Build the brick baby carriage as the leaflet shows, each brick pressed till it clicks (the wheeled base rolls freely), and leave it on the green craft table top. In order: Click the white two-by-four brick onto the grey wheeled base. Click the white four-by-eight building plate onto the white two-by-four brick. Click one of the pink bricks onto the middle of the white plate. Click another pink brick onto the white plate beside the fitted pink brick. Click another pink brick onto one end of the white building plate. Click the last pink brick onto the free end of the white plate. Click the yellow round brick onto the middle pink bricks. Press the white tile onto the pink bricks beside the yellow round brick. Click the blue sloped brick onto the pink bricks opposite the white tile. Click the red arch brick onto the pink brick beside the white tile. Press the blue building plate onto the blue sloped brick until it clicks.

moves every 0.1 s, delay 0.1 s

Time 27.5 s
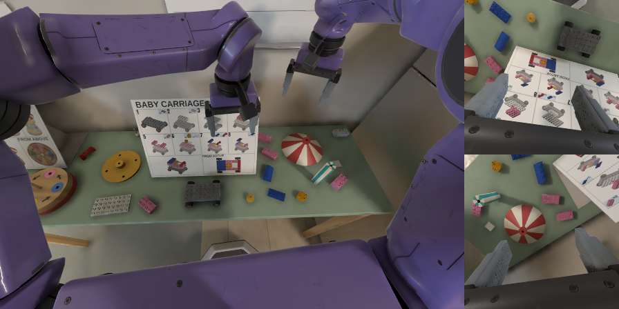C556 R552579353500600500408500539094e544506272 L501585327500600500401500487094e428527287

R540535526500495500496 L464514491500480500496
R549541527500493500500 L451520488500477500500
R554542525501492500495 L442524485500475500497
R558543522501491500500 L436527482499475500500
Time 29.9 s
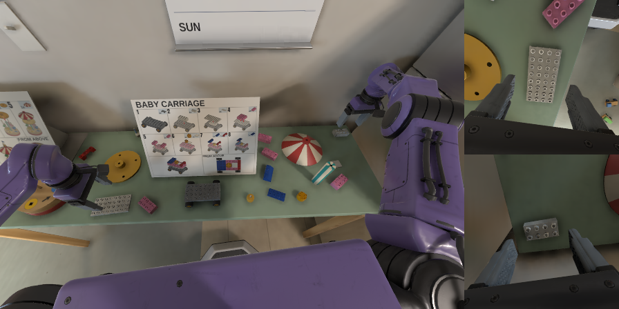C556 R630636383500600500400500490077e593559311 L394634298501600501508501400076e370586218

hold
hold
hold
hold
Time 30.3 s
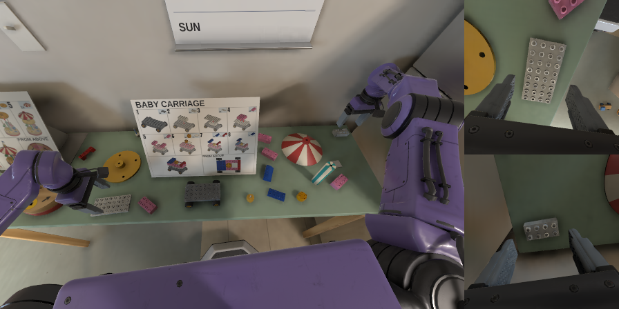C556 R630636383500600500400500490077e593559311 L392638298500600500515500401076e370588216

R500508501
R500516502
R501526502500501501500
R501530503 L500500500
R501531502
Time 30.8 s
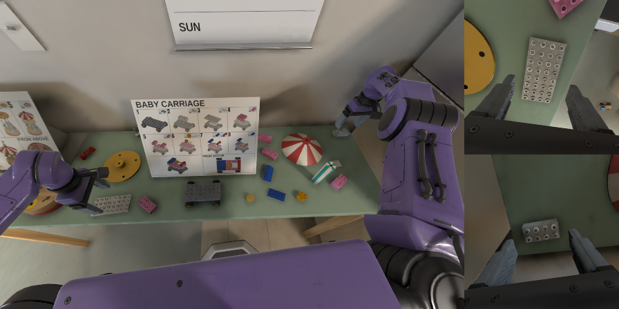C556 R630640383500600500400500490077e593562311 L392638298500600500514500401076e370588217

R500528501
R500523500
R500518500
R500512500
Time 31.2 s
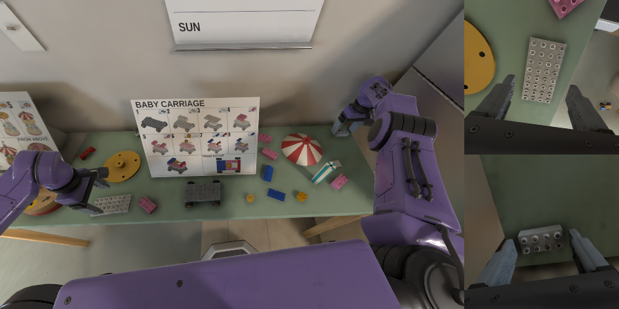C556 R630650383499600500400499491077e593573312 L392638298500600500514500401076e370588216

hold
hold
R500501500500500500475
hold
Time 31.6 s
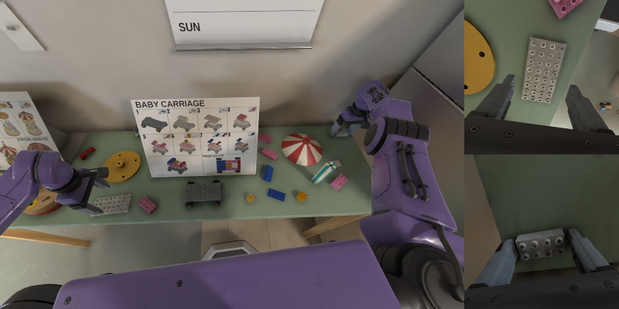C556 R630652384499600500400499491077e593575311 L392638297500600500514500401076e370588216

hold
hold
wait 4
Re505501498
hold
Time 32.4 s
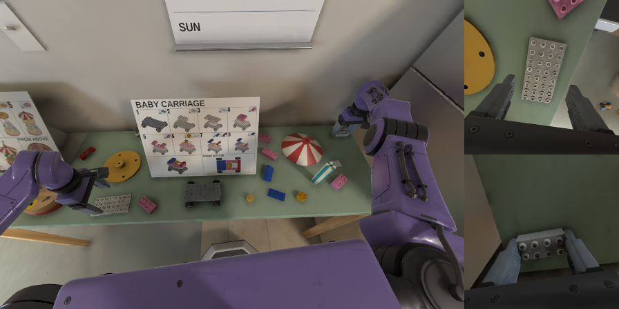C556 R630652384499600500400500491063e593575312 L392638298500600500514500401076e370588216

Re508502497
hold
Re509503496
hold
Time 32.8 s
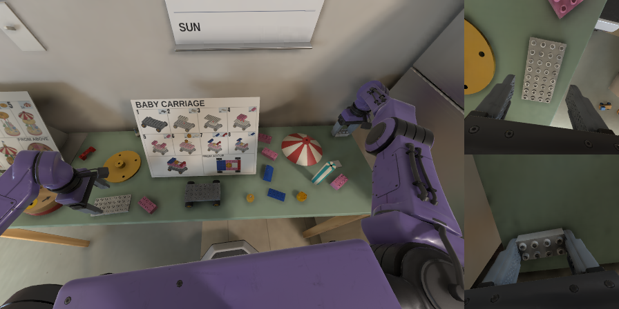C556 R630652384499600500400499491063e595575311 L392638298500600500514500401076e370588217

Re508503496
hold
Re507504496
R500493500
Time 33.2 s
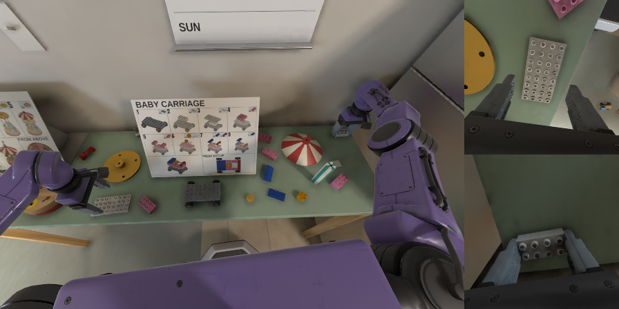C556 R630652384499600500400499491063e597576309 L392638298500600500514500401076e370588216

R499484500
R494475498500501500500e517472490
R486471494
R472470487500502500500
